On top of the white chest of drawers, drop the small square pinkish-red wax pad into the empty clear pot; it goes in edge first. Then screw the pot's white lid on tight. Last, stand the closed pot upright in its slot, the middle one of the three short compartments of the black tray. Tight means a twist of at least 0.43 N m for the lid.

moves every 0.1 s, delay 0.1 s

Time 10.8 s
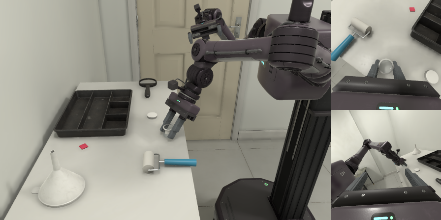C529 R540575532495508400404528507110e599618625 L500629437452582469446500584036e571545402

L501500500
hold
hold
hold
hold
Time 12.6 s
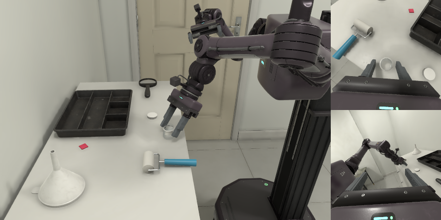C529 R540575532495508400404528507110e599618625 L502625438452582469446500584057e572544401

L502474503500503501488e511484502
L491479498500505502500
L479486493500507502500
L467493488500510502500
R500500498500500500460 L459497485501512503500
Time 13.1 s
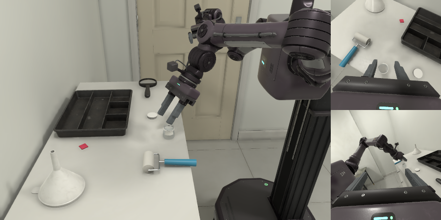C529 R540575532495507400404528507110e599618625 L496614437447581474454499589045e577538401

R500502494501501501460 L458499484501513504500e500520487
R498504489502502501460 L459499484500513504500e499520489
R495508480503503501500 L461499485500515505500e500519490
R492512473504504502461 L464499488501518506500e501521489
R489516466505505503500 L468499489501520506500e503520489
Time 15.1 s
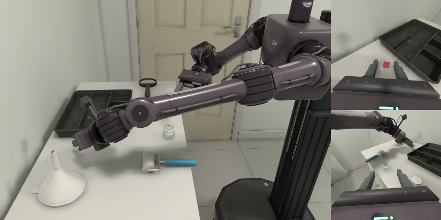C529 R513611458455538420413502550064e557623581 L436624422442559555569500573045e556571410

R489522478501502501500 L500503503
R490519484
R493514490
R497508494
R500503497
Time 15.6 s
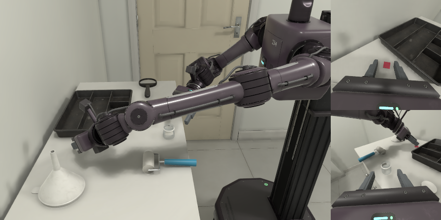C529 R508622447452539421415500552064e556624573 L435626423441559555569500573045e555573411

hold
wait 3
L503499502
R502498502 L504498503
L504497503
hold
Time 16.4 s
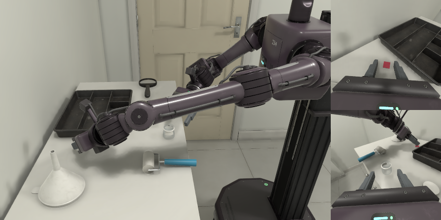C529 R508622447452539421414500552064e556624573 L435626423441559555568500573045e555572411

hold
L502499502
hold
L502500502500501501500
L502502503
L502504504500501500500
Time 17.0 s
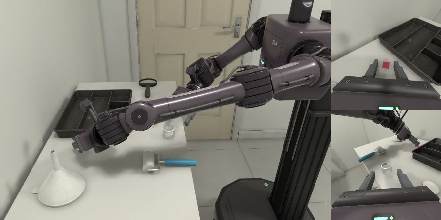C529 R508622447452539421415500552064e556624573 L436626424441559556569501572045e555573411

L501504504
L501504504500501500500
L502503504
L502502504
L503502502
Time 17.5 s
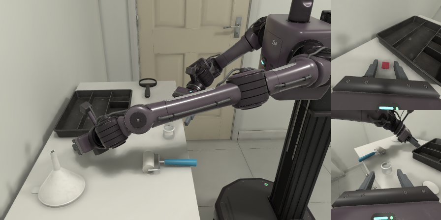C529 R508622447452539421415500552064e556624573 L435629425442559557570500571045e554575413

L503502502
L503502501
L502502501
L502503501
L502499502
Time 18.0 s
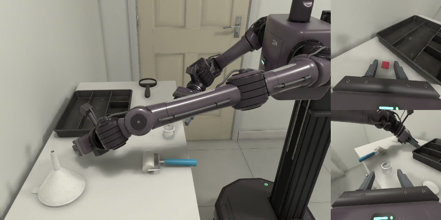C529 R508621447452539421414500552064e556624573 L435630425442558557570500571046e553576413

hold
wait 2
L503499501
hold
L503499501500500500473
hold
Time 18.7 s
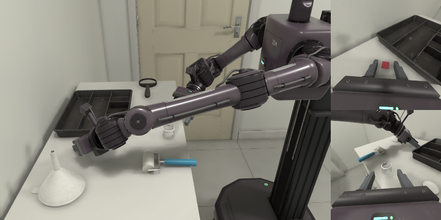C529 R508621447452539421415500552064e556624573 L435630425442559557570500571045e553576413

hold
hold
hold
hold
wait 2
R499502498500500500492 L503495502500500500497
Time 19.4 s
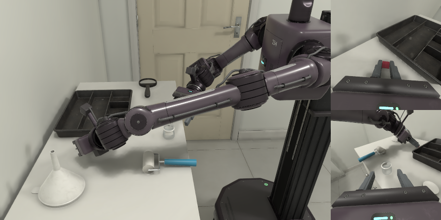C529 R508621447452539421414500552064e556624573 L435630425442559557570500571021e553576413

R496505494 L503490502500500500497
R494507490 L502482501500500500497
R492509488 L503476501500500500497
R492510488 L506472503499499500497
R493508489 L510473503498498498497
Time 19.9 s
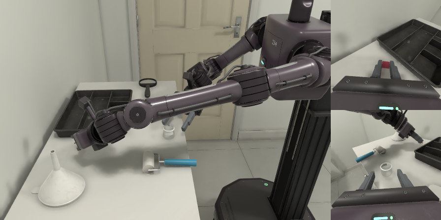C529 R505625442452539421414500552064e555624569 L435623425442559557570500571021e554572412

R495505491 L515476503498497496497
R496504493 L520481504497496495500
R497502495 L525486505496495493500
R498501497500500500460 L528490505496494492500
R500500499500500500460 L528491506496493492500
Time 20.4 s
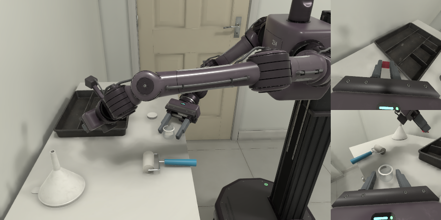C529 R501629437452539421414500552049e554623564 L445611427444567549564497577021e565556402

R501499500500500500460 L528491505496493492500e512487493
R501499501500500500490 L528491505496494492500e509491495
R501499501500500500490 L528491505496494492500
R501499501500500501490 L527491505496493492500
L528491505496493491500
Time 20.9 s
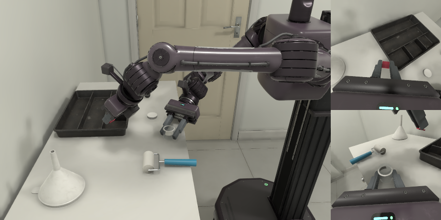C529 R501629436453540421414500552036e554623564 L458608429449577538554495584021e572550398

L528491505496494491500
R501498501 L527491505495494492500
R501495501 L527491505495493492500
R501491501 L528491506496493492500
R501485501499501501500 L528491506496494492500
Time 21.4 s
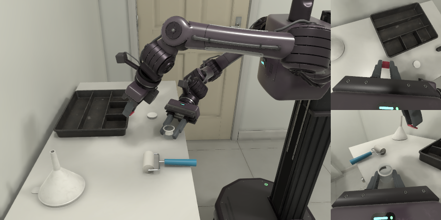C529 R501628436452539421414499552036e554623564 L473603431458587525541494591021e577543397

R501480501499502502500 L528491505496494491500
R502480502500503504500 L527491505496493491500
R502481502500505508500 L527491505496493492500e501486509
R501485501500508512500 L528491505496494492500e503483510
R502489501500509514500 L528491505496494492500e501485511
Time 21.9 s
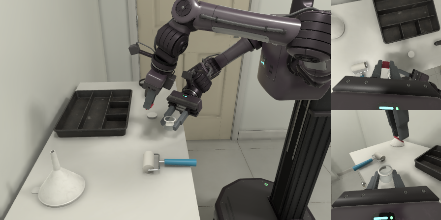C529 R501619436446535424417494556036e552620563 L488598433469594513528496596021e580537399

R503492501500510515500 L527493505496493492500e500488510
R502493501500510515500 L526495505496494492500e501489509
R502493501499509514500 L524500505497496494500e502491506
R501494502499508512500 L522504505498496496500e504494503
R501495502500506509500 L518508505499498497500e505495501
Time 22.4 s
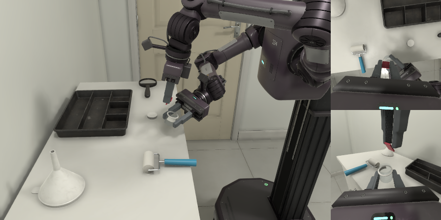C529 R502615436426518435433473569036e547613561 L502596435482598504517499599021e583530403

R502496501500504505500 L514510505e503499499
R501498501499502502500 L510508504
R501499501499501501500 L506506503
hold
L502500502
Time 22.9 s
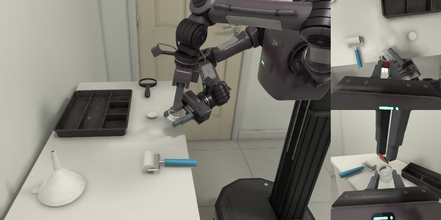C529 R502614436421510440440468574036e545608558 L508601437484599503515500599021e586530401

R501499502
hold
hold
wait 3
L500499501
hold
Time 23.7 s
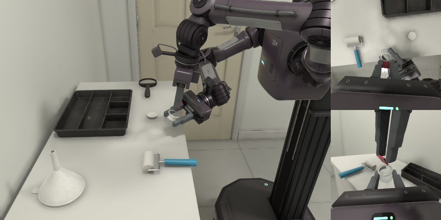C529 R502614437420510440441468574036e545608558 L509601437484599503515500599021e586530401

hold
L501500501
hold
hold
L500501501
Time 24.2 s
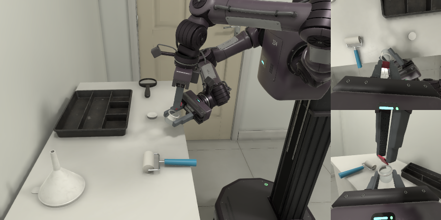C529 R502614437420510440441468574036e545608558 L508601437484599503515500599021e586530401

L499503501
L498506501
L498507502
L498506502
L499504502500500500510
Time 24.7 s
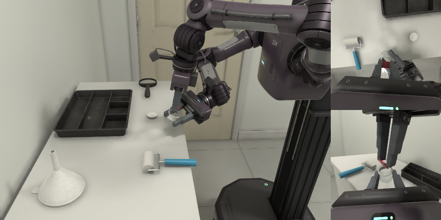C529 R502614437420510440441468574036e545608558 L507604437485599503515500599021e584531401

L500501501500500500509
hold
hold
hold
hold
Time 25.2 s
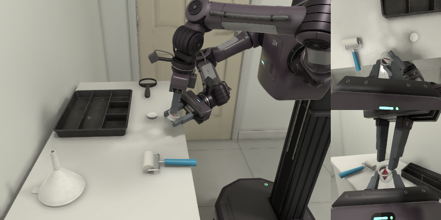C529 R502614437420510440441468574036e545608558 L506605437485599503515500599030e584531401

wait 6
L502496502499499500500
L503493503500498500500
L503490506501493500500
L501490509501486499528
L497494513501478499500
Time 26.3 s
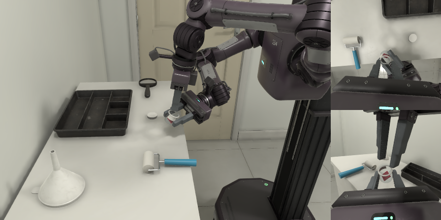C529 R502614437420510440441468574036e545608558 L507602438485599502510499600030e584531402

L493498517502470498500e485492520
L490501518502464498500e483490525
L489503520502461498500e479496525
L489505520503460498500e479498526
L489505520503459498500e479500526
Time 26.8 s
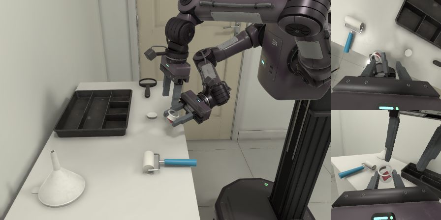C529 R502614437420510440441468574036e545608558 L502602447488599497453497588058e576527412

L489504520503459498500e480500528
L488505520503460498500e480502528
L488505520503460498500e482503528
L489506520503460498500e482507526
L489508519503463498500e481512522
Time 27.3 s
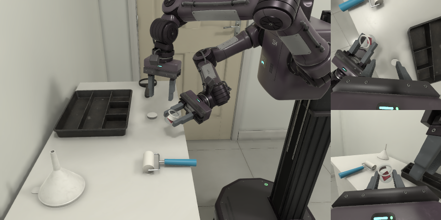C529 R502614437420510440441468574036e545608557 L495605458496600497404497529058e566527427

L490512518502468498500e483512520
L492520516502477499500e484513515
L493526514501485500500e485516510
L495528511500492500500
L496527509
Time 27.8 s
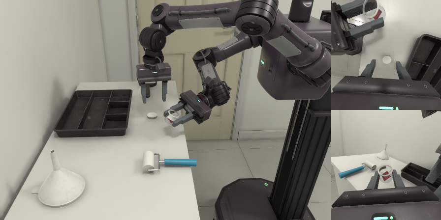C529 R502614437420510440441468574036e545608557 L489616467500600499403500475058e557535436

L498521506
L500513504
L501505502
hold
hold
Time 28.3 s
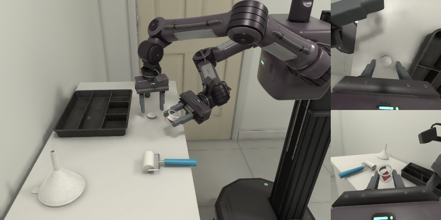C529 R502614437420510440441468574036e545608557 L487625469500600499403500474058e554539436

hold
hold
L501504502
L501509503
L502512503501500500500
L502512503
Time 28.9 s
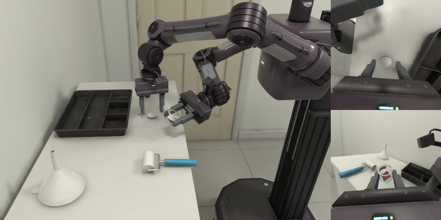C529 R502614437420510440441468574036e545608557 L487628470500600500403500474058e553541435

L501509501
L501505501
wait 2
L502499501500500500460
L502499501500500500460
L501499501500500500460
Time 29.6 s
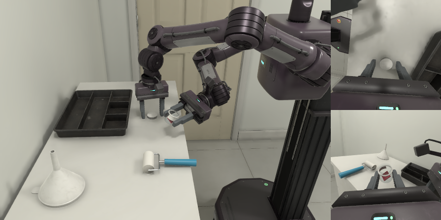C529 R502614437420510440441468574036e545608557 L487631470500600500403500474058e553542435

hold
L501499501500500500460
L502499501500500500463
hold
hold
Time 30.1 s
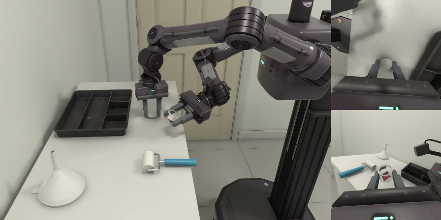C529 R502614437420510440441468574036e545608557 L487631470500600500403500474036e553542435

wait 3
L501495500
L502489500
L503480499500499501500
L504474497500497501500
L507471493502491502500
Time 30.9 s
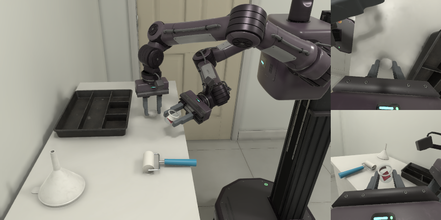C529 R502614437420510440441468574036e545608557 L487626470500600501403500474036e554540434

L510471489504484504500
L514474484506476505500
L517478480508469506500
L517480478509466508500
L517480477509464508500e533502457
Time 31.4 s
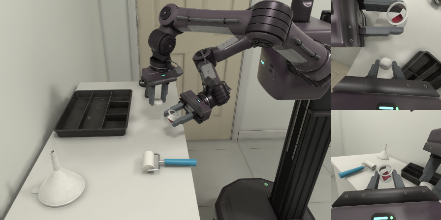C529 R502614437420510440441468574036e545608557 L493612462490599508420496440036e564537417

L518481478510463508500e535499465
L518482479510463508500e534505467
L518483478509465508500
L517487476508468507500
L515494476507474505500
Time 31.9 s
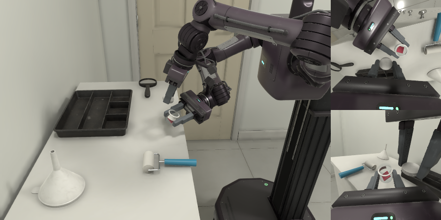C529 R502614437420510440441468574036e545608558 L503601448464593510483504402036e586541393

L512501479505482504500
L508506484502489502500
L506509488501495500500
L503508494500499500500
L501504499
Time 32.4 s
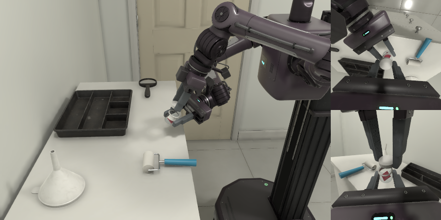C529 R502614437420510440441468574036e545608558 L508603438458591506507510401036e593547387

L500501501
hold
hold
hold
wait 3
L500501501501500498500
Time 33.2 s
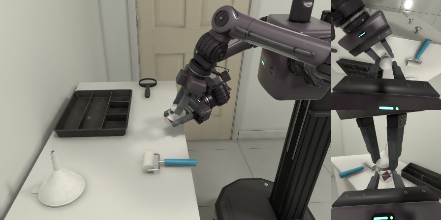C529 R502614437420510440441468574036e545608558 L508605437458591506507510401036e593548386

L499503501502501496500
L499503502
L500502502
L502501502500500500500
L503500502
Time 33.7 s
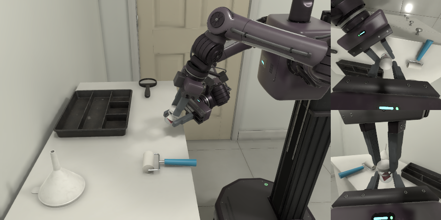C529 R502614437420510440441468574036e545608558 L507606437461592508507511401036e592548387

L503500502499499502500
L502501503499499503500
L501501502499500502500e501497501
L499501501499500501500e500497501
hold
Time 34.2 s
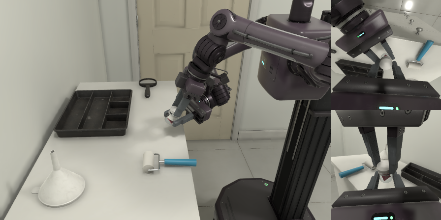C529 R502614437420510440441468574036e545608558 L507607438459591506507510401036e593548387

hold
hold
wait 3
L501500501500500501500
hold
hold
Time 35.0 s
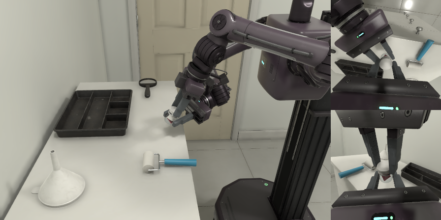C529 R502614437420510440441468574036e545608558 L507607438458591506507510401036e593548387

L501500502491519502500
L500500502481539503500
L500500501478546503500e499495502
L501500501478546503500
L501500501479546503500
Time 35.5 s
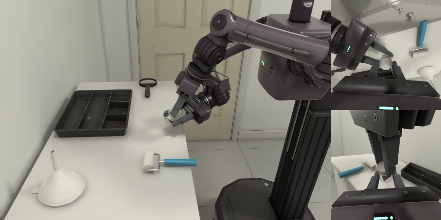C529 R502614437420510440441468574036e545608558 L507607438458591506462488408036e593547387

L501500501479546503500e500496502
L500500501479546503500
L501500502478546503500
L501500502479546504500e500496503
L501500502479546504500
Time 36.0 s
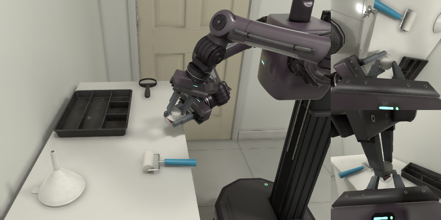C529 R502614437420510440441468574036e545608558 L507607437458591506410460481036e593545387

L501499501479546503500
L501500501479546503500e500495503
L500500501479546504500
L501500502478546504500e497503500
L501500502478546503500
